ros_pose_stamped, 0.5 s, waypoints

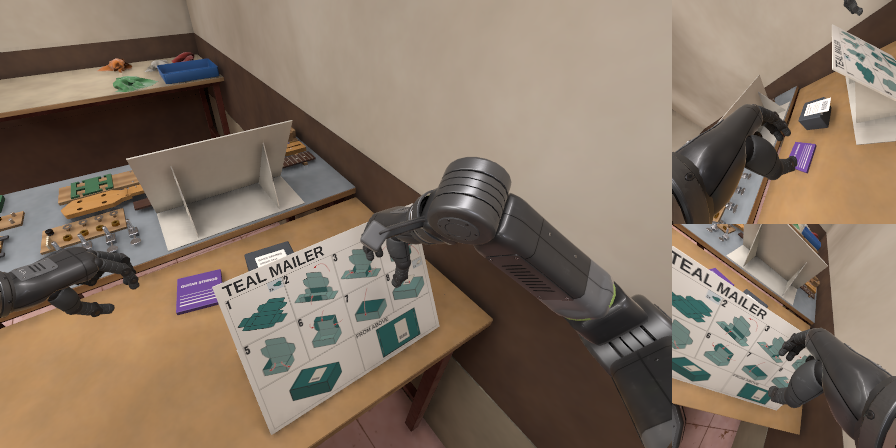R 423 -158 1056, 0 0 -100, 96 27 -1, 52, tips 15 13 124, 24 80 125, 6 80 125, -10 40 66, -21 39 59. L 466 280 1022, 27 -24 -93, -69 62 -37, 33, tips 15 -23 124, 24 -71 125, 6 -71 125, -10 -40 66, -22 -39 60. Base. Head -10 40. Camera 82 -17 1454, 75 -13 -65, -17 -99 0
right_pose: {position: {x: 0.4232, y: -0.1582, z: 1.0561}, orientation: {x: -0.606, y: -0.796, z: 0.002, w: 0.002}}
right_gripper: {position: 0.0517}
right_thumb: {thumb_x: 0.0148, thumb_y: 0.0135, thumb_z: 0.1243}
right_index: {index_x: 0.0239, index_y: 0.0801, index_z: 0.1254}
right_middle: {middle_x: 0.0059, middle_y: 0.0802, middle_z: 0.1252}
right_ring: {ring_x: -0.0098, ring_y: 0.0400, ring_z: 0.0658}
right_little: {little_x: -0.0213, little_y: 0.0387, little_z: 0.0593}
left_pose: {position: {x: 0.4665, y: 0.2804, z: 1.0216}, orientation: {x: -0.400, y: 0.897, z: -0.170, w: 0.077}}
left_gripper: {position: 0.0332}
left_thumb: {thumb_x: 0.0149, thumb_y: -0.0229, thumb_z: 0.1244}
left_index: {index_x: 0.0238, index_y: -0.0709, index_z: 0.1252}
left_middle: {middle_x: 0.0061, middle_y: -0.0713, middle_z: 0.1251}
left_ring: {ring_x: -0.0098, ring_y: -0.0404, ring_z: 0.0663}
left_little: {little_x: -0.0217, little_y: -0.0387, little_z: 0.0601}
base: {forward: 0.0000, left: 0.0000, turn_left: 0.000}
head: {pan: -0.171, tilt: 0.696}

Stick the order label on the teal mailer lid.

right_pose: {position: {x: 0.4212, y: -0.1560, z: 1.0573}, orientation: {x: -0.606, y: -0.796, z: 0.003, w: 0.000}}
right_gripper: {position: 0.0518}
right_thumb: {thumb_x: 0.0149, thumb_y: 0.0129, thumb_z: 0.1245}
right_index: {index_x: 0.0239, index_y: 0.0803, index_z: 0.1254}
right_middle: {middle_x: 0.0058, middle_y: 0.0801, middle_z: 0.1252}
right_ring: {ring_x: -0.0099, ring_y: 0.0402, ring_z: 0.0659}
right_little: {little_x: -0.0204, little_y: 0.0388, little_z: 0.0590}
left_pose: {position: {x: 0.4645, y: 0.2824, z: 1.0221}, orientation: {x: -0.400, y: 0.897, z: -0.171, w: 0.077}}
left_gripper: {position: 0.0329}
left_thumb: {thumb_x: 0.0151, thumb_y: -0.0231, thumb_z: 0.1240}
left_index: {index_x: 0.0238, index_y: -0.0710, index_z: 0.1251}
left_middle: {middle_x: 0.0061, middle_y: -0.0714, middle_z: 0.1250}
left_ring: {ring_x: -0.0098, ring_y: -0.0407, ring_z: 0.0659}
left_little: {little_x: -0.0215, little_y: -0.0387, little_z: 0.0602}
base: {forward: 0.0127, left: -0.0169, turn_left: -0.017}
